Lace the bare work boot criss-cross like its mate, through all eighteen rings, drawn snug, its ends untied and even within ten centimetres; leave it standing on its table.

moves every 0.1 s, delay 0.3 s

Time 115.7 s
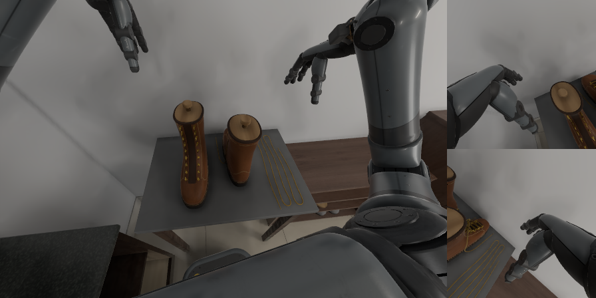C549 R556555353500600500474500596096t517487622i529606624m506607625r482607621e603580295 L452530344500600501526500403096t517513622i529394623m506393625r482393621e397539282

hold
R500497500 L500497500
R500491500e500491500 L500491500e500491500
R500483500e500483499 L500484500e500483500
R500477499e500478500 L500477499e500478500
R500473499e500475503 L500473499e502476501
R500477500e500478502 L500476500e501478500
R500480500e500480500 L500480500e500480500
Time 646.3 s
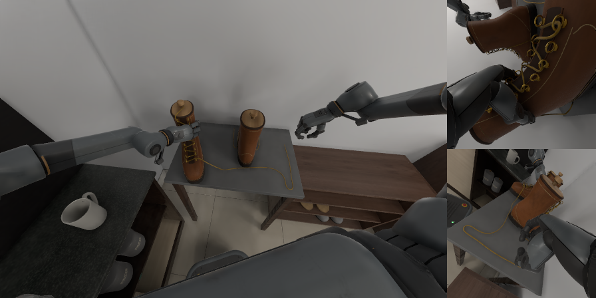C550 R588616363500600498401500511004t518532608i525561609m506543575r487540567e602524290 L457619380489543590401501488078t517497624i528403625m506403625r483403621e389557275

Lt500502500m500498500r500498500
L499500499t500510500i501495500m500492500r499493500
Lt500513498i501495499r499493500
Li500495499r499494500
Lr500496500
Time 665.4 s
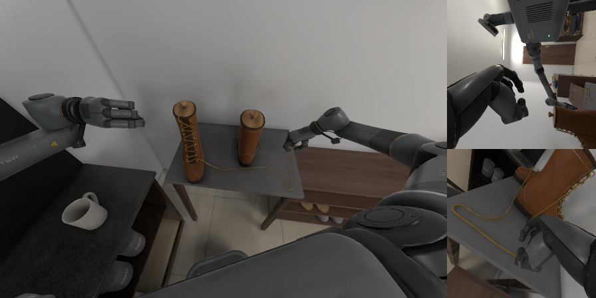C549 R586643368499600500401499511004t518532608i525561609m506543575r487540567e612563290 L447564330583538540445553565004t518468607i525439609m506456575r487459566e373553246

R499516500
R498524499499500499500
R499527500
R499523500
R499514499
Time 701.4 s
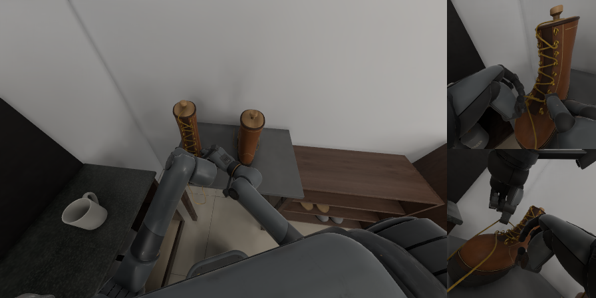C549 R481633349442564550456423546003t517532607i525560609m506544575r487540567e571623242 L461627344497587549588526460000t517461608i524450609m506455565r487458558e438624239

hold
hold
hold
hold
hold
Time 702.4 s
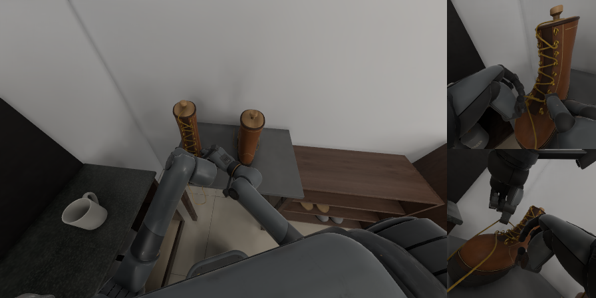C549 R481633349442564550456423546003t517532607i525560609m506544575r487540567e571623242 L461627344497587549588526460000t517461608i524450609m506455565r487458558e438624239

L496500501494507505500
L495501502492510507500
L494501503490512508500
L494502503490512509500
L495503503491511508500
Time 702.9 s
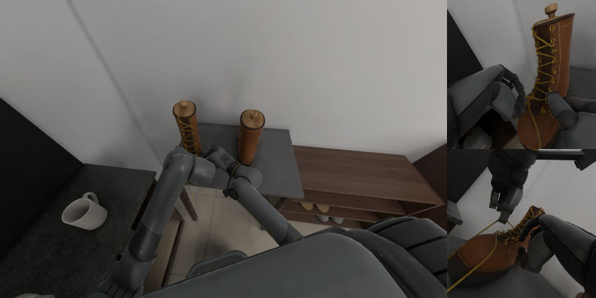C549 R481633349442564550456423546003t517532607i525560609m506544575r487540567e571623242 L460627345495589545584528453000t517461608i524450609m506455565r487458558e436623240

L496504503493508506500
L498506502496505503500
L500507502
L500506502499501500500
L501504501
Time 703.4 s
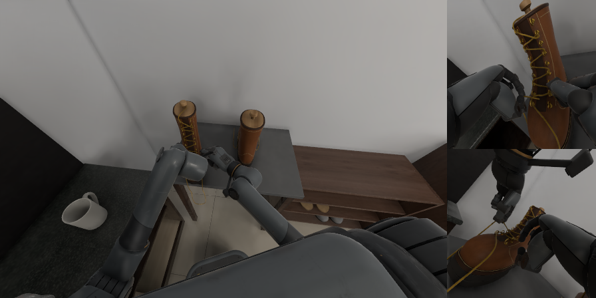C549 R481633349442564550456423546003t517532607i525560609m506544575r487540567e571623242 L457629346489595530568529433000t517461608i524450609m506455565r487458558e430622244

hold
hold
L500500500
hold
hold
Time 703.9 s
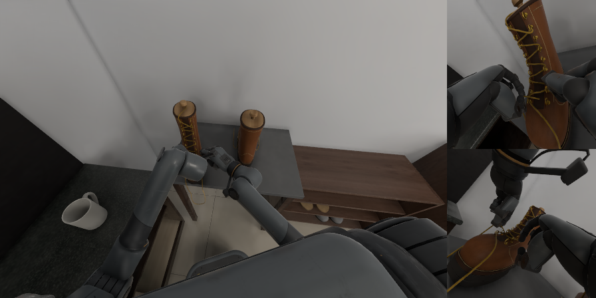C549 R481633349442564550456423546003t517532607i525560609m506544575r487540567e571623242 L457631346489595529567528431000t517461608i524450609m506455565r487458558e430621244

R500501500498500501500 L501501500
R501501501494500502500
R501501502490500504500 L503502500
R501502502486500505500 L504503501
R501502503485500505500 L504503501
R501502503486500505500 L504503501
R501502502490500503500e494501501 L504503501
R501501501494500502500 L505502501
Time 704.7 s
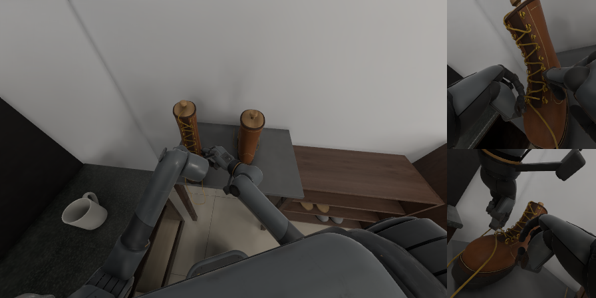C549 R481633349438567541460428557003t517532607i525560609m506544575r487540567e570623243 L458632347489595529567528431000t517461608i524450609m506455565r487458558e430622244

L505502501
L505502501
L505502501
L506503501
L507503501
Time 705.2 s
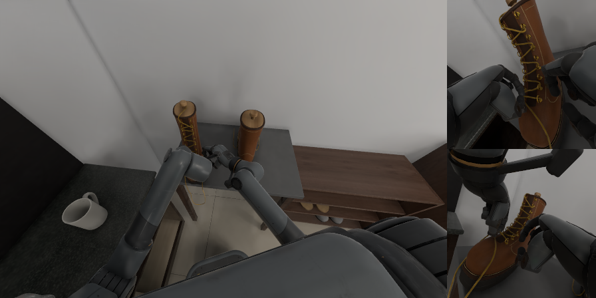C549 R481634350434569530464436568003t517532607i525560609m506544575r487540567e567624244 L461634347489595529567529431000t517461608i524450609m506455565r487458558e432622244

L507503501
L506503501
L505502501
L503501501
L502501501
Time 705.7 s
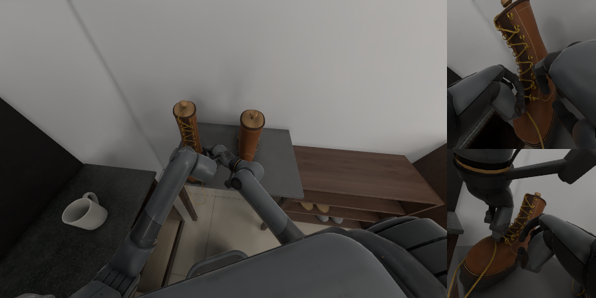C549 R481634350434569530464436567003t517532607i525560609m506544575r487540567e567624244 L464635348489595529567529431000t517461608i524450609m506455565r487458558e434622245

hold
hold
hold
R496501500500499501500t500501500i500499500
R492502500500498502500
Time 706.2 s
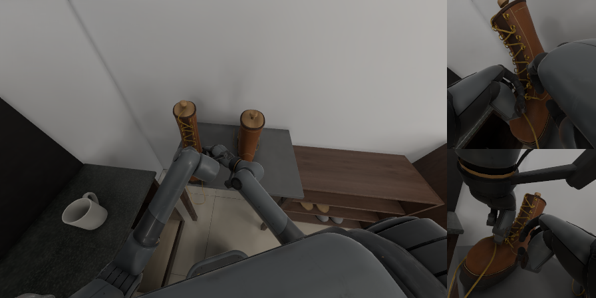C549 R481634350434569530464436567003t517532607i525560609m506544575r487540567e567624244 L466636348489595529567528431000t517461608i524450609m506455565r487458558e435622246

R487503501500497502500
R485504501500497502500
R488505501500498502500
R492504501
R496502501
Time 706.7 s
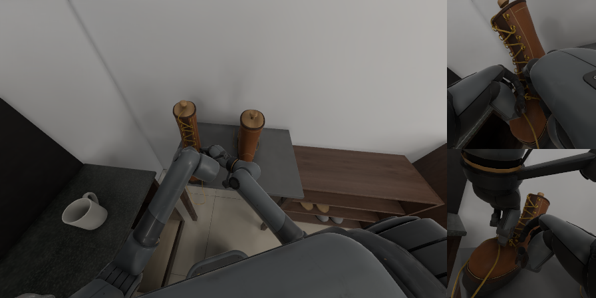C549 R477635350431567528463435566002t517533607i525559609m506544575r487540567e568624247 L466636348489595529567529431000t517461608i524450609m506455565r487458558e435622246

hold
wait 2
R499501500
R498502500
R498502501
R498502501
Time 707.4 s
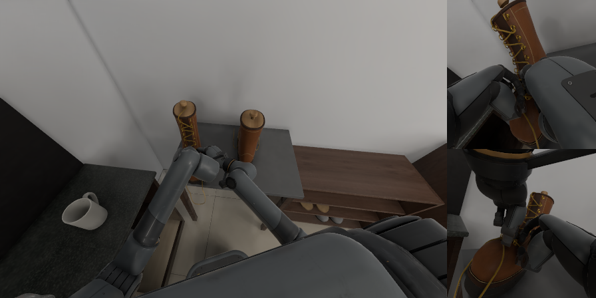C549 R474637351430566527463434566002t517533607i525559609m506544575r487540567e567624249 L466636348489595529567529431000t517461608i524450609m506455565r487458558e435622246

R500500500
hold
hold
hold
hold
hold
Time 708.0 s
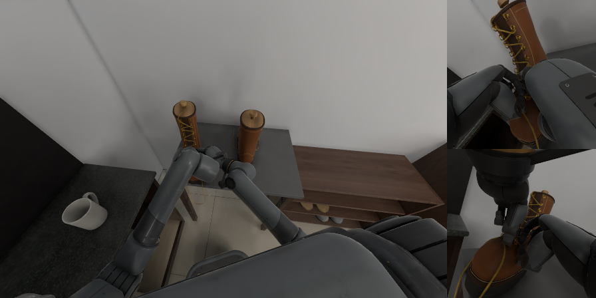C549 R474638351430566527463434566001t517533607i525559609m506544575r487540567e567624250 L466636348489595529567529431000t517461608i524450609m506455565r487458558e435622246

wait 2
R499500500
Rt500504500i500495500
R499501500
Ri500495500
Rt500503501i500495500
Rt500503501i500495500
Rt500503500i500495499
R499501500t500504500i500495498
hold
